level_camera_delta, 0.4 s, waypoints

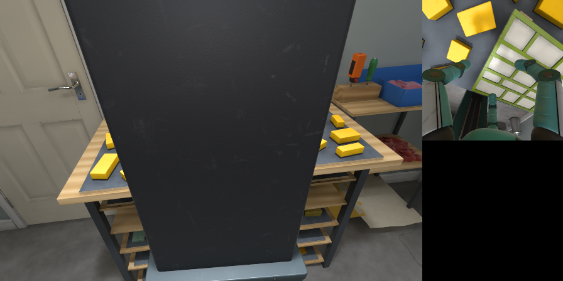R -150 378 746, 0 100 0, 100 0 8, 92, tips 0 -54 153, 47 27 153, -47 27 152. Base. Camera 1404, -3 55 83, 100 5 0

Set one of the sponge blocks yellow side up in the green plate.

R481494500500499500501t500500500i501501500m499501500 B502500500
